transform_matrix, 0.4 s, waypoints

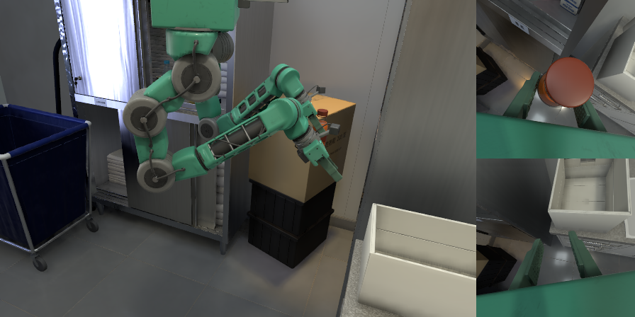R 398 -204 274, 69 0 -72, 0 -100 0, 46. L 411 91 295, 64 0 -77, 0 -100 -1, 54. Base. Camera 116 -1098 729, 0 91 -43, 100 2 4
right matrix: 0.720 0.001 0.694 0.398 -0.001 -1.000 0.003 -0.204 0.694 -0.002 -0.720 0.274; gripper: 0.046
left matrix: 0.767 -0.002 0.641 0.411 -0.005 -1.000 0.004 0.091 0.641 -0.006 -0.767 0.295; gripper: 0.054
base: 0.000 0.000 0.000

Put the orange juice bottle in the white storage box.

right matrix: 0.721 0.000 0.693 0.398 0.000 -1.000 0.000 -0.204 0.693 0.000 -0.721 0.274
left matrix: 0.766 -0.003 0.643 0.411 -0.005 -1.000 0.002 0.090 0.643 -0.004 -0.766 0.296; gripper: 0.050
base: -0.001 -0.066 -0.188
